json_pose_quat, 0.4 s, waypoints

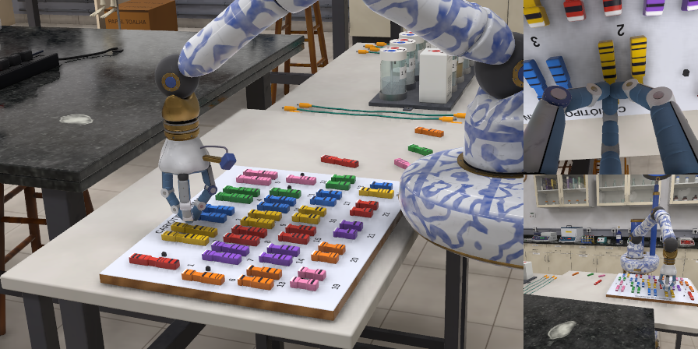R 562 226 903, 1 -1 -100, 60 80 0, 0, tips 0 -8 143, 6 3 142, -6 3 143. Base. Camera -136 1454 1506, 38 -85 -35, -92 -39 -5
{"arm": {"position": [0.562, 0.226, 0.903], "rotation": [0.005, 0.317, 0.948, -0.001], "gripper": 0.000, "thumb": [0.000, -0.008, 0.143], "index": [0.006, 0.003, 0.142], "middle": [-0.006, 0.003, 0.143]}, "base": [0.000, 0.000, 0.000]}

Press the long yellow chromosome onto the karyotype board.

{"arm": {"position": [0.562, 0.226, 0.891], "rotation": [0.001, 0.260, 0.966, -0.002], "thumb": [0.000, -0.010, 0.146], "index": [0.009, 0.005, 0.146], "middle": [-0.008, 0.004, 0.146]}}
